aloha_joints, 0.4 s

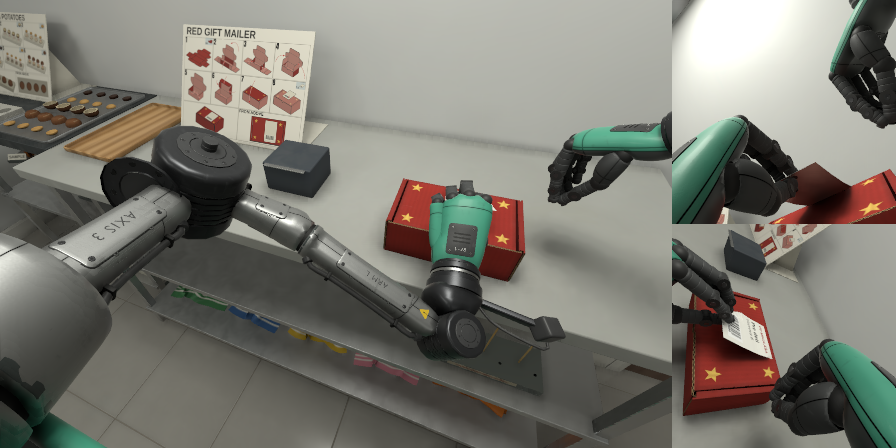R joints 75 43 -56 82 90 -67 -23, 595 -139 1018, 2 11 -99, 57 81 11, 0, tips 15 43 124, 22 52 126, 4 50 125, -13 51 121, -28 53 110. L joints 87 17 -117 106 -27 -105 117, 545 -12 1006, 93 3 -38, -37 -9 -92, 0, tips 15 -39 124, 22 -50 125, 4 -52 125, -12 -47 121, -28 -49 110. Torso joints 267. Base. Head 22 38. Camera 123 32 1326, 66 29 -69, 37 -93 -4
[1.525, 0.295, -2.044, 1.846, -0.467, -1.827, 2.050, 0.00, 0.015, -0.039, 0.124, 0.022, -0.050, 0.125, 0.004, -0.052, 0.125, -0.012, -0.047, 0.121, -0.028, -0.049, 0.110, 1.301, 0.746, -0.983, 1.438, 1.575, -1.168, -0.396, 0.00, 0.015, 0.043, 0.124, 0.022, 0.052, 0.126, 0.004, 0.050, 0.125, -0.013, 0.051, 0.121, -0.028, 0.053, 0.110, 0.267, 0.000, 0.000, 0.000, 0.383, 0.665]

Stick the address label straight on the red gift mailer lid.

[1.418, 0.303, -2.020, 1.814, -0.565, -1.824, 2.030, 0.00, 0.017, -0.047, 0.121, 0.020, -0.042, 0.121, 0.004, -0.049, 0.123, -0.012, -0.047, 0.121, -0.028, -0.049, 0.110, 1.303, 0.747, -0.982, 1.440, 1.576, -1.169, -0.395, 0.00, 0.016, 0.047, 0.122, 0.021, 0.050, 0.125, 0.005, 0.050, 0.125, -0.013, 0.051, 0.121, -0.028, 0.053, 0.110, 0.266, 0.000, 0.000, 0.000, 0.382, 0.665]
